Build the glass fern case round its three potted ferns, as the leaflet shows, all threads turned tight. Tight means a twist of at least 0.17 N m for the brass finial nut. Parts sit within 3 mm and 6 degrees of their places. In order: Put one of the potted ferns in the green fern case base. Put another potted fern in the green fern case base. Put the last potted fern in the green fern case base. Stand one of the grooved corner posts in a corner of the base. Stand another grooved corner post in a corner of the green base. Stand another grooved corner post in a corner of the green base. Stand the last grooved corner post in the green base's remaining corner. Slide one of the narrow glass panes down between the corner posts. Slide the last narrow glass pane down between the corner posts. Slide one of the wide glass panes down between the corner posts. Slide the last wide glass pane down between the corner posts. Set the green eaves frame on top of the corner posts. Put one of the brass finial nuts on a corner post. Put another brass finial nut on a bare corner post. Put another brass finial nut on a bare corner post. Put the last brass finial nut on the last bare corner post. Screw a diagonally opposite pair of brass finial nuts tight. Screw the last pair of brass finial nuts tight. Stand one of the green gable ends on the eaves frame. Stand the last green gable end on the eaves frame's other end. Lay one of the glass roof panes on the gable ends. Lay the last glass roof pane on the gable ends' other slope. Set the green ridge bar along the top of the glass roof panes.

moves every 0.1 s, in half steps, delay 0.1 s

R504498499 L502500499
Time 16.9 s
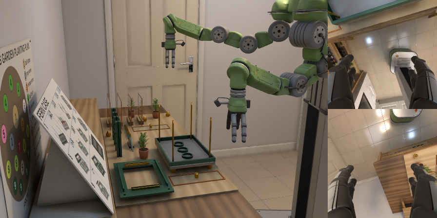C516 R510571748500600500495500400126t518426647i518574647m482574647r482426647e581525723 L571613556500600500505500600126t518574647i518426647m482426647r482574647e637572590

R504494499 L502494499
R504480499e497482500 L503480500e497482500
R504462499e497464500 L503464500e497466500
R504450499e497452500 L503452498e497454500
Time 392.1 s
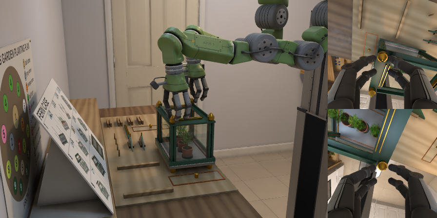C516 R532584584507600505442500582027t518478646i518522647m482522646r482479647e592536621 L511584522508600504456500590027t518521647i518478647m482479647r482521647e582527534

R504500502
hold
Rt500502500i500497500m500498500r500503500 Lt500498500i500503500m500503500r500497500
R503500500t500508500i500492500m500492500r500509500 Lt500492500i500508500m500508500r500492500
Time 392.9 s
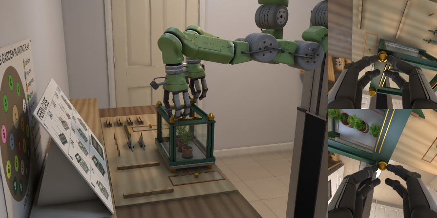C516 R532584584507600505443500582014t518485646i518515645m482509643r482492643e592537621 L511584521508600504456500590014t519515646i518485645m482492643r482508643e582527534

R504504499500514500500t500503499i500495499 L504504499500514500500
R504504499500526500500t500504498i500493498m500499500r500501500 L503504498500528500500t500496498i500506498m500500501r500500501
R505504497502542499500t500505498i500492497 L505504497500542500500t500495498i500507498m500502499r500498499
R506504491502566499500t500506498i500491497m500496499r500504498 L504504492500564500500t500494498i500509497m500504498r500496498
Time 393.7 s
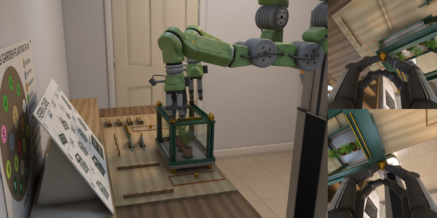C516 R533584580508600498530500595011t518486645i518513645m482506643r482494643e591542621 L511584517507600497545500589011t518514645i518487645m482494643r482506643e581533534

R494504487500614500500t500512495i500483493m500490495r500510495 L491504491499614498500t500488495i500517493m500511495r500489495
R491504491499614498500t500513495i500481492m500489495r500512495 L489504495499614498500t500487495i500519492m500512494r500488494
R490504493499614498500t500514494i500480491m500488494r500513494e498508501 L488504496500614500500
R488504496500614500500t500515494i500479491m500487494 L487504502500614500500t500485494i500522490m500514493r500486493
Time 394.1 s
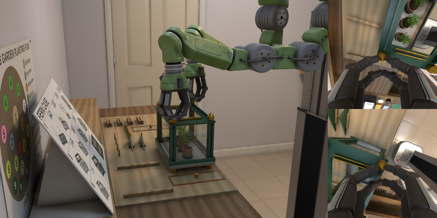C516 R531584577503600493592500540010t518486646i518513645m482506643r482495643e591545621 L508584515502600492597500525010t518514646i518487645m482495643r482506643e581537534

R487504499498614501500t500516493i500477489m500485492r500515492 L486504505498614501500t500484493i500523489m500515492r500485492
R488504504498614501500e497522500 L489504508498614501500t500483493i500524488m500516491r500483491
R487504506499614498500t500518492i500476488m500483491r500517491 L488504511499614498500t500483492i500526487m500518490r500482490
R488504511499614498500t500519491i500475487m500482490r500518490 L490504514499614498500t500482492i500527486m500519490r500481490
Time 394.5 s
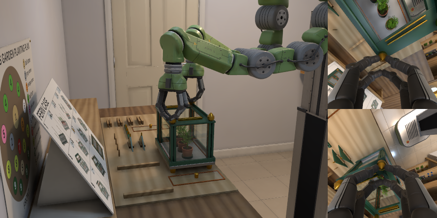C516 R527584577497600492595500468010t518486646i518512645m482506643r482495643e591548620 L505584516495600493589501454010t518513646i518487646m482495643r482505643e581541534

R490504514500614500500t501520491i500474486m500481490r500519489 L493504517500614500500t500481491i500529485m500520489r500480489
R493504515500614500500i500472485m500480489r500520489e502504499 L497504520498614501500i500529484m500521488r500479488
R497504517500614500500t501521490i500471484m500479488r500521488 L499504520498614501500t500480490i500530483m500522487r500478487
R501504519500614500500t500522489i500470483m500478487r500522487e503494500 L504504519498614501500t500479489i500531482m500523486r500477486
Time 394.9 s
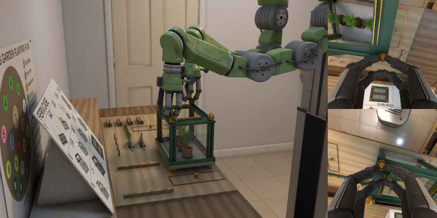C516 R524583579492600497529500404009t519487646i518512646m482506643r482496643e590550620 L502584519491600499513500401010t519513646i518487646m482495643r482505643e581544534

R504504519500614500500i500468481m500477486r500523486e504488499 L507504520500614500500t500478489i500532481m500524485r500476485
R508504519500614500500t500522488i500467480m500476485r500524485e504484499 L510504517500614500500t500477488i500533480m500525484r500475484
R512504516503614500500t500523488i500466479m500475484r500525484e503482500 L514504517500614500500
R515504514502614499500e502480499 L515504514498612501500t500480490i500533481m500524485r500475485
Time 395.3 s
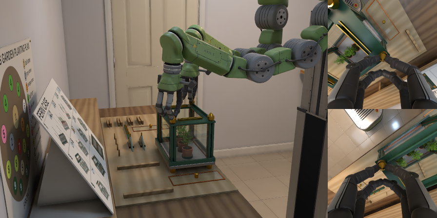C516 R524583583492600504448500415009t518487645i518513646m482506643r482496643e591547620 L504584523494600506435500424008t519511645i518488646m482495643r482505643e580544533

R516504513500614500500e500480500 L518504512500612500500
R519504509500614500500e499482498 L520504508500614500500i500532481m500523486r500476486
R519504506502610499500e496484498 L521504505501612502500t500480490i500532481r500477486
R517504503502594499500e495494496 L518504502501594502500t500481491i500531482m500522487r500478487
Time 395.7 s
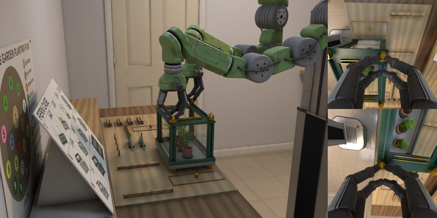C516 R528584586498600508402499482009t518488645i518513646m482506643r482496643e592543620 L507583524499600509400500498009t519512645i518487646m482495643r482505643e580545533

R514504500502572499500r500524484e493500497 L514504500500572500500
R510504500500542497500 L510504500502540499500
L507504503502514499500
Rt500521489m500475485r500524485 Lt500482492i500530483m500521488r500479488
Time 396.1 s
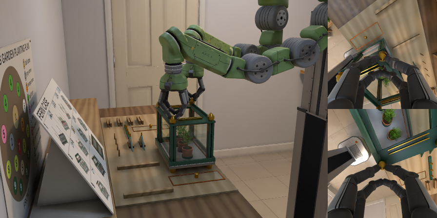C516 R529584586501600509401500516009t518488645i518513646m482506643r482496643e591543620 L508583524502600508405500531009t519512645i518487646m482495643r482505643e579545533

hold
Rt500516493i500473486m500481490r500518490 Lt500487494i500523488m500516492r500484492
R503502500t500506498i500490496m500493497r500507497 L504502502t500495498i500508497m500506498r500494498
R503500500500498500500t500499500i500501500m500501500r500499500 L504500502500498500500t500501500i500499500m500499500r500501500
R502500499500494500500t500499500i500501500 L504500502500494500500t500501500i500498500
R500500500502486499500t500498500i500502500m500501500r500499500 L504500502502486499500t500502500i500498500m500499499r500501499
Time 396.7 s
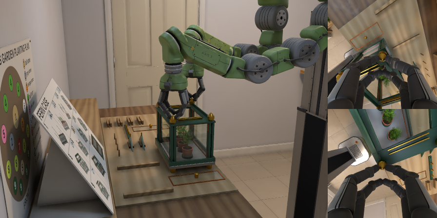C516 R529583586501600508401499515011t518486646i518513646m482507644r482494644e591543620 L508583524502600508405500530011t519513646i518487646m482493644r482507644e579545533

R498500501502468499500t500498500i500503500m500502500r500498500 L500500503502468499500t500502500i500497500m500498499r500502499e502492496
R496500501500448500500t500494500i500507501m500507501r500492501 L497500502500448500500t500506500i500493500m500492500r500508500
R492500499500424500500t500493501i500508501m500510502r500489502 L494498502500424500500t500508500i500492500m500489502r500511502
R490500497500402500500t500496500m500509502r500489502 L491498501501402502500t500505501m500490503r500510503
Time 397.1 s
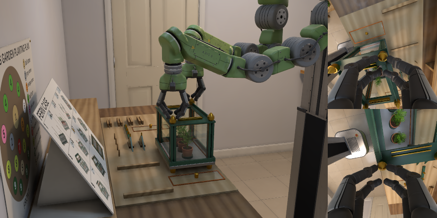C516 R527584585498600509403500476023t518480646i518519647m482514644r482487645e592541620 L507584524500600509400500491024t519520646i518480646m482487644r482514644e580544533

R490498493500392500500t500498501i500502500m500507502r500492502 L488496496501392502500i500498500m500493502r500507502
R491498491500390500500 L491498494500390500500m500496501r500504501
R493498490500390500500m500503501e497504500 L491498491500390500500
R495498489498392501500e498510501 L493498490500392500500
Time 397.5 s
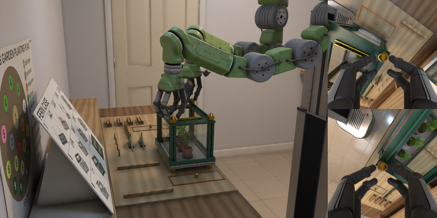C516 R525584583493600505451501413027t518478647i518521647m482520646r482480646e593541621 L504584522493600506439500421028t519522647i518478646m482480646r482520646e581544533

R498500487498390501500r500499500e498504501 L496498488500390500500m500499501
R502500486500390500500e497502500 L498496487500390500500
R505500487500390500500e494506499 L502500486500390500500
R508498487500390500500e496502501 L507498485500390500500
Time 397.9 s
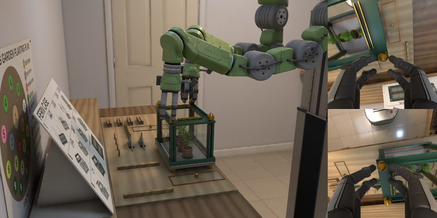C516 R525584579492600497532500405027t518478647i518521647m482521647r482479646e593542621 L503584519491600499517500401028t519522647i518478646m482479647r482521646e581542534

R512498489500390500500e496502501 L511498487500392500500
R513498491500390500500e496498501 L512498489500390500500
R515498494500390500500e494500499 L513498491500390500500
R517498496500392500500e494498499 L515498494500390500500
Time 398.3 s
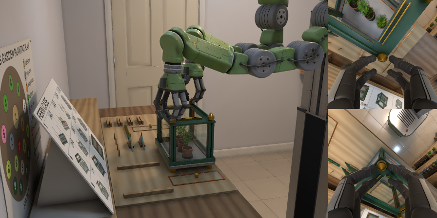C516 R527583577496600492591500459027t518478647i518521647m482521647r482479646e593542621 L504584516495600493584500445028t519522647i518478646m482479647r482521646e582539534

R517500500500390500500e494498499 L518500497500390500500
R517498503500390500500e494492499 L516498498500390500500
R516500506500390500500e494490499 L518498502500390500500
R516498508500390500500e494490499 L518496504500390500500
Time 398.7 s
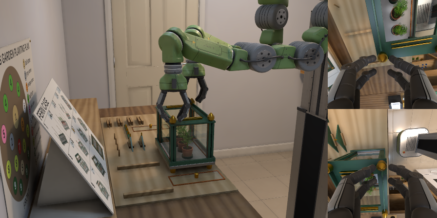C516 R530584577503600492592500539027t518478647i518521647m482521647r482479646e592540622 L508584515502600492597500525028t519522647i518478646m482479647r482521646e582534534

R515498511500390500500e496492498 L517498507502390499500
R514498512500390500500e495490496 L514496510500392500500
R510500515500390500500e495492496 L514498512500390500500e498480497
R506498515500390500500e495494496 L512498516500390500500e496494498
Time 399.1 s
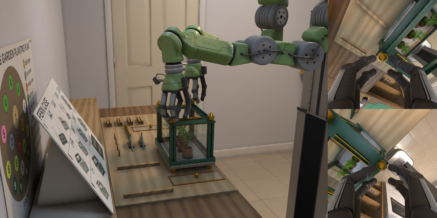C516 R533584580508600497534500594027t518478647i518521647m482521647r482479646e592539621 L511584517507600496547500588028t519522647i518478646m482479647r482521646e582528534

R503498518500390500500e495490496 L507500517500390500500e496496498
R500498517500392500500e496486498 L504498517500394500500e496494498
R498500514500408500500e496494498 L503500515500410500500e498500497
R498502511500430500500e495500496 L501502512500430500500
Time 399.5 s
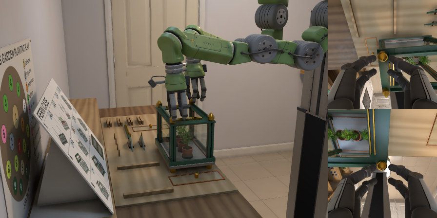C516 R532584583508600504458500591027t518478647i518521647m482521647r482479646e592537621 L511584521508600502473500596028t519522647i518478646m482479647r482521646e582528534

R502502506500462500500 L500500507500460500500
R502500503
R501498502500498500500
hold
